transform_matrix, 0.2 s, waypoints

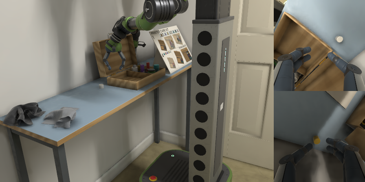R 526 -258 57, 0 24 -97, -56 81 20, 35, tips 0 -27 145, 12 26 146, -12 26 147. L 385 120 109, 0 0 -100, 83 56 -1, 44, tips 0 31 145, 12 -30 146, -12 -30 147. Base. Camera -477 1200 443, 53 -78 -33, -84 -54 -4
right matrix: -0.830 -0.558 0.002 0.526 -0.541 0.805 0.242 -0.258 -0.137 0.199 -0.970 0.057; gripper: 0.035; thumb: 0.000 -0.027 0.145; index: 0.012 0.026 0.146; middle: -0.012 0.026 0.147
left matrix: -0.557 0.831 -0.005 0.385 0.831 0.557 -0.003 0.120 0.000 -0.006 -1.000 0.109; gripper: 0.044; thumb: 0.000 0.031 0.145; index: 0.012 -0.030 0.146; middle: -0.012 -0.030 0.147
base: 0.000 0.000 0.000

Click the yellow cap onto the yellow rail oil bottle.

right matrix: -0.830 -0.558 0.002 0.528 -0.541 0.805 0.241 -0.259 -0.136 0.199 -0.970 0.048; thumb: 0.000 -0.026 0.145; middle: -0.012 0.025 0.146
left matrix: -0.505 0.863 0.004 0.405 0.863 0.505 0.005 0.176 0.002 0.006 -1.000 0.098; index: 0.012 -0.031 0.147; middle: -0.012 -0.031 0.147
